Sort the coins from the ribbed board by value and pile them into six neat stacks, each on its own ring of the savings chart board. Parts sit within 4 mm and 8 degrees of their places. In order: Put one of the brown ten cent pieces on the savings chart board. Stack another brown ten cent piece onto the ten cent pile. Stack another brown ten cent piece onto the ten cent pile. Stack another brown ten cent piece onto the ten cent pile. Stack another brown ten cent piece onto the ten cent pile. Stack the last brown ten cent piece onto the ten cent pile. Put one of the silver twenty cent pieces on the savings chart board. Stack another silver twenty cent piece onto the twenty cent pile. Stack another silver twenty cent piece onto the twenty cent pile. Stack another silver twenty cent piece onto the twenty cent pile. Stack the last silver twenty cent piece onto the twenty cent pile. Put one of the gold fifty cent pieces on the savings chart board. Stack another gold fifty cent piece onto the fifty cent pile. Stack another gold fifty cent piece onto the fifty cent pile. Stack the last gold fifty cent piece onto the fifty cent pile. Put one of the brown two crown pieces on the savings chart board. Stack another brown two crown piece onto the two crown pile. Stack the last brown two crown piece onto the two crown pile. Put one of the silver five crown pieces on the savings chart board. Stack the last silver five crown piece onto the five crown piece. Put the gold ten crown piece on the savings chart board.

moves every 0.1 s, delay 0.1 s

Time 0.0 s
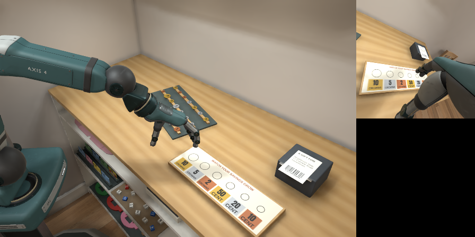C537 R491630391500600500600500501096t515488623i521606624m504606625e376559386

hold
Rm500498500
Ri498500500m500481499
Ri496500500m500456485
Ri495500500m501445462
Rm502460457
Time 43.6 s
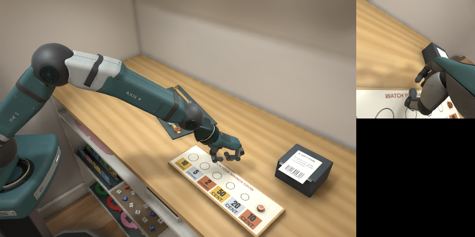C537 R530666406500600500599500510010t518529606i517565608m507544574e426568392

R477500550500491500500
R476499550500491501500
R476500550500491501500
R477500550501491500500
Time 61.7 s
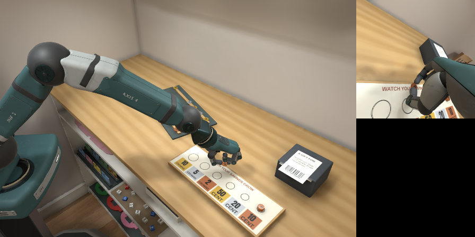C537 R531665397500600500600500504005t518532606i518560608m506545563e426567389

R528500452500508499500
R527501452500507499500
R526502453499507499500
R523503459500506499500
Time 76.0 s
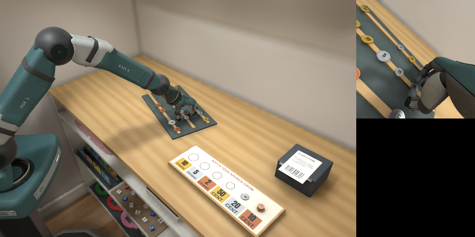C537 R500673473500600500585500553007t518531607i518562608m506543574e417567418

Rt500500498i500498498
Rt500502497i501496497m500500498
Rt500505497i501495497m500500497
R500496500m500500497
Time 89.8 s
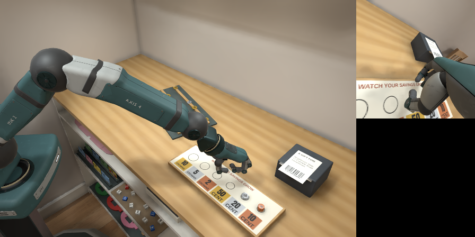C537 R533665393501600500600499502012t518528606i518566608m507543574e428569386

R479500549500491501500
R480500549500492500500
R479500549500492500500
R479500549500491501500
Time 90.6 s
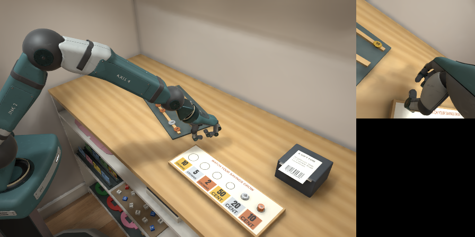C537 R516665434501600500596500529012t518528606i518566608m507543574e419563400

R479500550500491501500
R479500550500491500500
R478500549501491500500
R478500549500491500500
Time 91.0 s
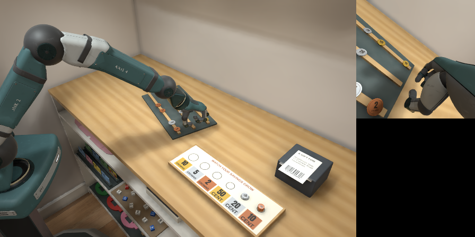C537 R507665454500600500591500542012t518528606i518566608m507543574e417563408

R478503549500491500500
R479506548500491500500
R482507543500492500500
R484508535501494500500
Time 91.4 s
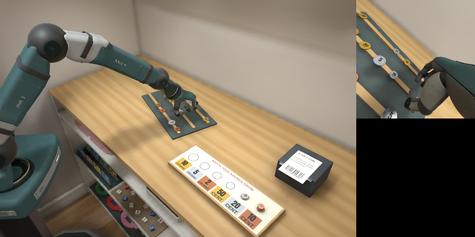C537 R499667475500600499584500554012t518528606i518566608m507543574e415564416

R488508525501496500500
R492506516500497500500
R496504508
hold
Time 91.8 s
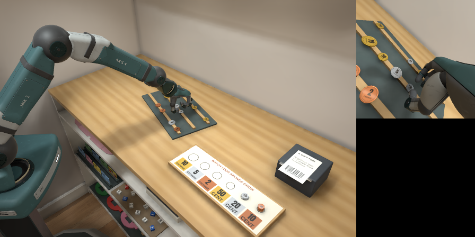C537 R495670484500600499581501559012t518528606i518566608m507543574e415567421

hold
hold
R500504501
R500507500
R500507500
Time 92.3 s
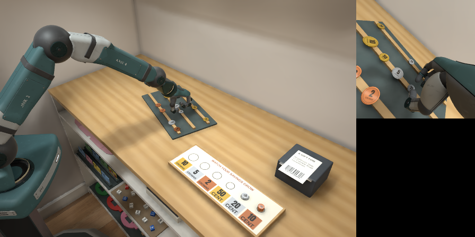C537 R495671484500600500581500559012t518528606i518566608m507543574e415568422

R500505500
hold
hold
Rt500505500i500495500
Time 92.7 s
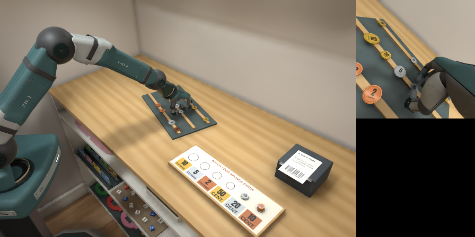C537 R495673484500600500581500559012t518528606i518566608m507543574e416569422

hold
Ri500495500
Rt500502500i501495500
Rt500499499i500498498
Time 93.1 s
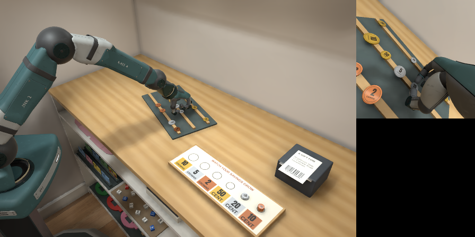C537 R495673484500600500581500559007t518531607i518562608m507543574e416569422

Rt500501498i501496497m500500498
Rt501504497i501495496m500500497
R499496500i501496498m500500497
R500492499t500506498i501494498m500500497
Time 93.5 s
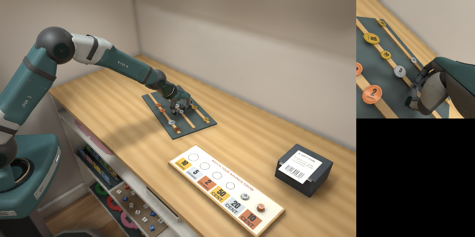C537 R495673484500600500581500559007t518530606i518561608m507544572e416569422

R502489496500501500500m500500497
R504487490500502500500m500500497
R508486481500503500500
R512487472500505500500t500505497m500500497
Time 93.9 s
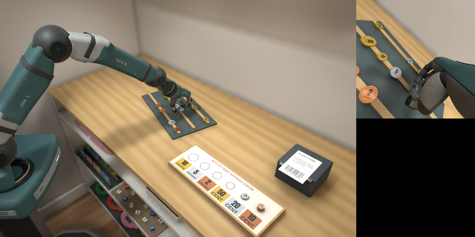C537 R495669482500600500582500558007t518531607i518562608m507544569e414567420

R517492462500507500500
R520497455500509500500m500500497
R521499452500509500500
R521500451500509500500m500501498
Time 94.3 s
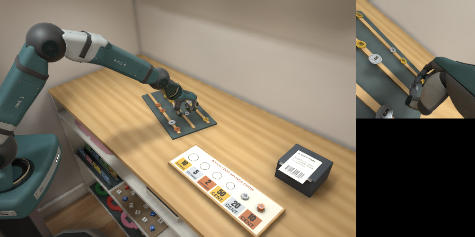C537 R503665465500600500588500548006t518531607i518562608m507544565e415563412

R521501451500509500500
R522500450500510500500
R522499450500509500500
R522500451499509500500
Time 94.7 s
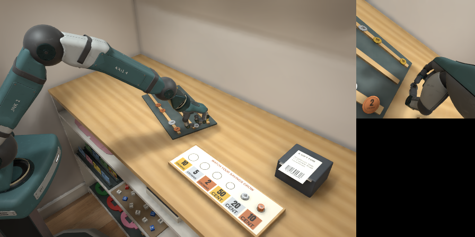C537 R510665447500600500593500536007t518531607i518562608m507545563e417563406

R521500451500509500500
R521500451500509500500
R521500450500509500500
R522500450500509500500
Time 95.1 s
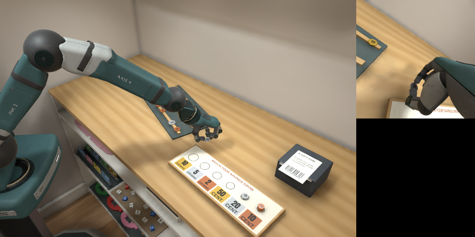C537 R519665426500600500597500523007t518531607i518562608m507545563e420563399

R521500450500509500500
R521500450500509499500
R521500450499508499500
R521500451499508500500
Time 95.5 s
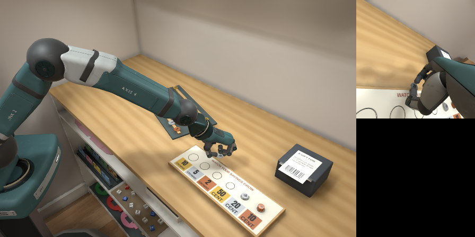C537 R528665406500600500600500509007t518531607i518562608m507545563e425566392

R520502451500508500500
R520504452500508500500
R518505457500507500500
R515505464500505499500
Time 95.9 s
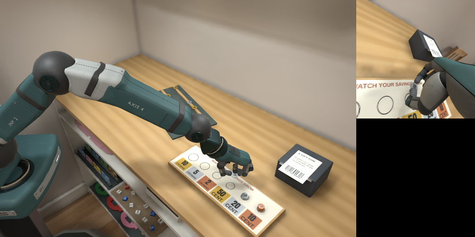C537 R538666383499600500600501496007t518531607i518562608m507545563e431573382

R510505474499504499500
R506504484
R503503492
hold
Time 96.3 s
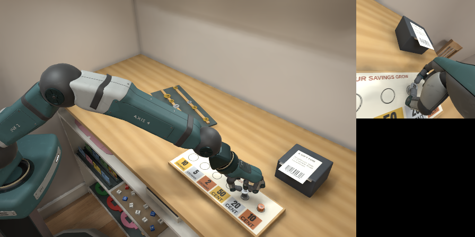C537 R541668374500600500600500491007t518531607i518562608m507545563e433576380

hold
hold
R499504499500501500500
R499507499
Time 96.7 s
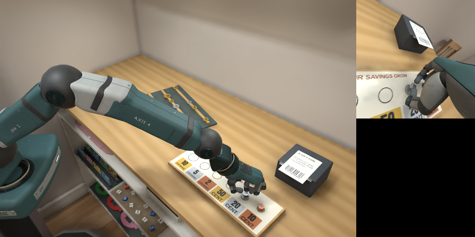C537 R542668373500600500600500491007t518531607i518562609m507545563e434576379

R499507499
R500505500500500500500t500503498i501495497m500500499
Rt500501499i500498499m500500499
Rt500499500i500501500m500500501
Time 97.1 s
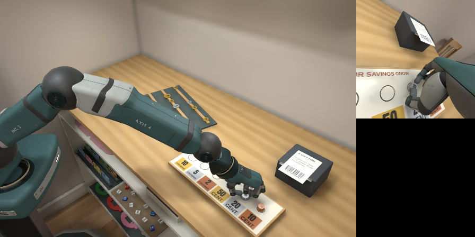C537 R541671373500600500600500491007t518531606i518562608m507545563e434577379

Rt500497500i500503500m500500501
hold
Rt500499500m500499504
Rt499499500i499502499m500499507
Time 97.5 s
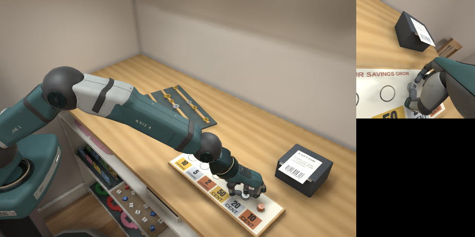C537 R541671373500600500600500491011t518529606i518564608m507545564e434577379

R500496500m500499507
R499492501m499500506
R498490504500499500500
R497491510m500500502
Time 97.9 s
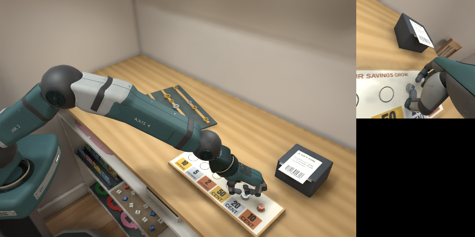C537 R541669373500600500600500491012t517528606i517566608m506543572e434577379

R494490520500497500500m500500501
R491490530500495500500
R488494540500493500500
R486498548500492500500
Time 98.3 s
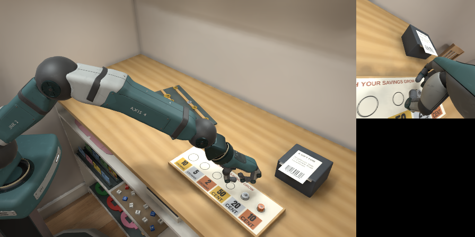C537 R538665383501600500600499496012t517528606i517566608m506543574e431573382

R485500551500492500500
R485500551500491501500
R485500552500491501500
R484500553500491500500
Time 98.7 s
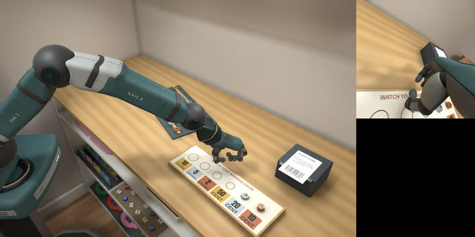C537 R531665407500600500599500511012t517528606i517566608m506543574e427568392

R484500553501491500500
R484500552501491500500
R485500552500491500500
R484500553500491500500
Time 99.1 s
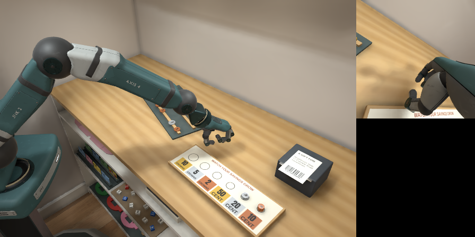C537 R526665426500600500597500523012t517528606i517566608m506543574e425567398

R484500553500491501500
R484500553500491501500
R484500553501491500500
R484500552501491500500
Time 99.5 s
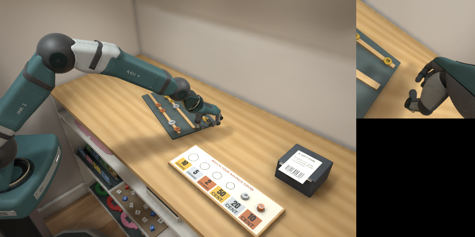C537 R519665449500600499593500536012t517528606i517566608m506543574e423568407

R484500552500491500500
R484500552500491500500
R483500552501492500500
R483500552501492500500
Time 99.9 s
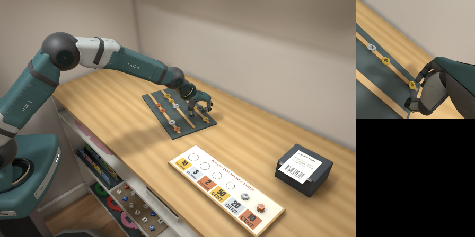C537 R513665471500600499588500548012t517528606i517566608m506543574e422570415

R484503552500491500500
R484506551500492500500
R486508545501493500500
R488507537501494500500
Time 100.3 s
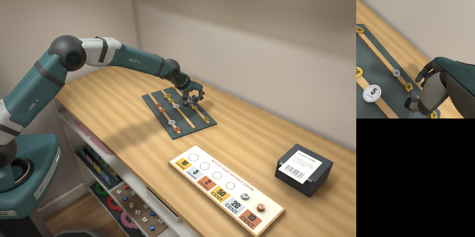C537 R507667492499600499581501559012t517528606i517566608m506543574e421576425

R491507526501496500500
R494507516501498500500
R497504508
R499501503
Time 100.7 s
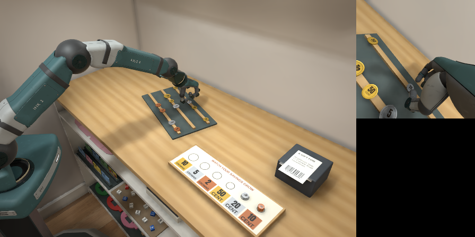C537 R504670502500600500578500563012t517528606i517566608m506543574e421581430

hold
hold
R500504500
R500507500
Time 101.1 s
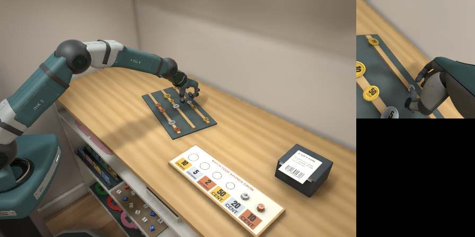C537 R504670503500600500578500563012t517528606i517566608m506543574e421581431

R500507500
R500505499
hold
hold
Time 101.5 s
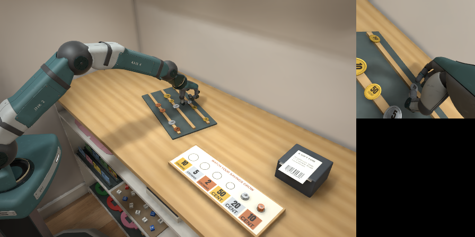C537 R504673502500600500578500562012t517528606i517566608m506543574e422582431

Rt501505500i501495500
hold
Rt500504500i500495500
R500500500i500495500
Rt500499499i500498499
